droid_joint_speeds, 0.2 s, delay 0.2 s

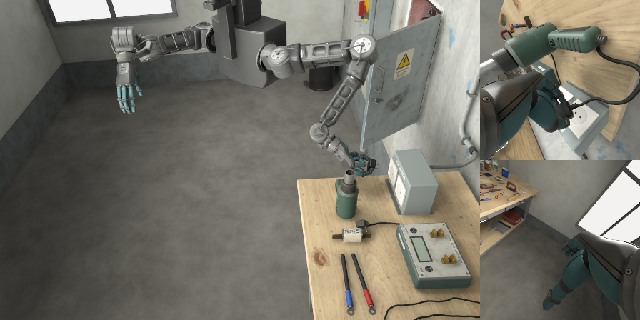R joints 97 4 -58 60 73 -82 13, 630 77 426, 0 7 -100, 75 66 5, 96, tips 15 -12 123, 21 106 124, 4 106 125, -13 107 122. L joints 63 125 -106 129 16 -84 33, 93 717 118, -71 65 -27, -70 -61 36, 30, tips 16 -23 124, 25 -68 125, 6 -69 125, -11 -44 56. Torso joints 411. Camera 1171 1260 1135, -49 -59 -64, -71 69 -9

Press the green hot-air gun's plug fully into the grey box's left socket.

[0.00, 0.00, 0.00, -0.01, 0.00, 0.00, 0.00, 0.00, 0.000, 0.000, 0.000, 0.000, 0.000, 0.000, 0.000, 0.000, 0.000, 0.000, 0.000, 0.000, 0.08, -0.35, -0.33, -0.33, -0.22, -0.43, 0.72, 0.84, 0.000, 0.000, 0.000, 0.000, 0.000, 0.000, 0.000, 0.000, 0.000, 0.000, 0.000, 0.000, 0.000]
